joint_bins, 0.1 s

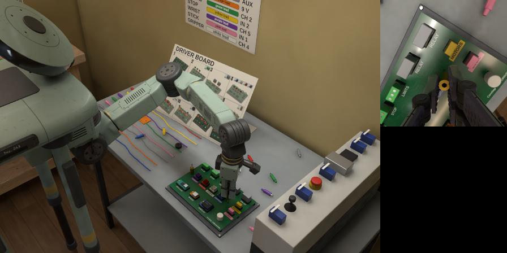R joints 3 110 84 102 69 91 -46, 491 -407 78, 0 0 -100, -87 -50 0, 10. Torso joints 616. Base. Camera -127 -913 995, 51 58 -63, 74 -67 0

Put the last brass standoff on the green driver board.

128 127 129 129 129 127 127 0 128 128 128 128
